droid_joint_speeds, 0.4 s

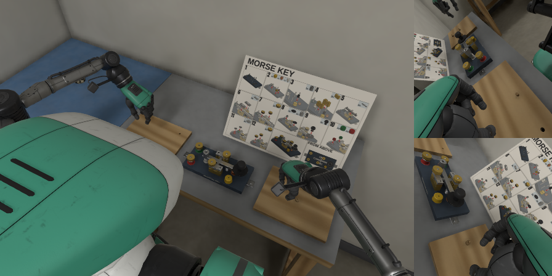R joints 100 83 -101 125 83 -48 8, 438 -233 119, 0 1 -100, 81 59 0, 20, tips 15 23 124, 15 71 126, 6 44 74, -10 40 66, -22 39 59. L joints 86 61 -86 77 124 -79 -83, 501 300 93, 0 0 -100, 6 100 0, 15, tips 15 -25 124, 15 -68 126, 6 -43 74, -10 -40 66, -21 -39 59. Torso joints 282. Base. Camera -45 -220 849, 58 28 -77, 44 -90 1

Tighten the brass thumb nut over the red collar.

[-0.02, 0.11, 0.02, -0.02, 0.10, 0.00, -0.17, 0.80, 0.000, 0.000, 0.000, 0.000, 0.000, 0.000, 0.000, 0.000, 0.000, 0.000, 0.000, 0.000, 0.000, 0.000, 0.000, 0.00, 0.00, 0.00, 0.00, 0.00, 0.00, 0.00, 0.84, 0.000, 0.000, 0.000, 0.000, 0.000, 0.000, 0.000, 0.000, 0.000, 0.000, 0.000, 0.000, 0.000, 0.000, 0.000, 0.000, 0.000, 0.000, 0.000]
